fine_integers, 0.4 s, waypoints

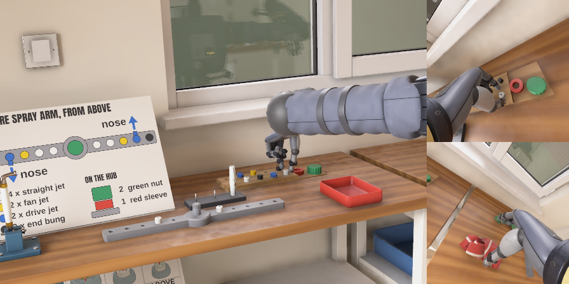R 559 -155 1052, 0 0 -100, 100 0 0, 96, tips 15 -12 123, 21 106 124, 4 106 125, -13 107 122, -28 104 102. L 719 309 838, 0 0 -100, -91 -42 0, 11, tips 15 -28 125, 15 -66 125, 6 -43 74, -10 -40 66, -22 -39 59. Base. Camera -806 761 1314, 96 -16 -24, -18 -98 -6
55868,-15477,105160,-22204,-22214,13,9600,1495,-1202,12307,2111,10563,12425,395,10632,12533,-1254,10667,12163,-2814,10435,10223,71933,30911,83828,-26464,16919,-31,1135,1523,-2814,12469,1544,-6586,12537,647,-4311,7401,-1017,-4021,6607,-2168,-3889,5947,0,0,0

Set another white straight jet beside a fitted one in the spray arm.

55865,-15496,105157,-22204,-22213,7,9600,1492,-1200,12307,2112,10562,12425,393,10631,12533,-1256,10666,12164,-2816,10434,10224,71970,30888,82963,-26463,16921,-25,1157,1454,-2762,12482,1622,-6503,12538,641,-4387,7338,-1030,-4074,6549,-2141,-3892,5951,14,0,3
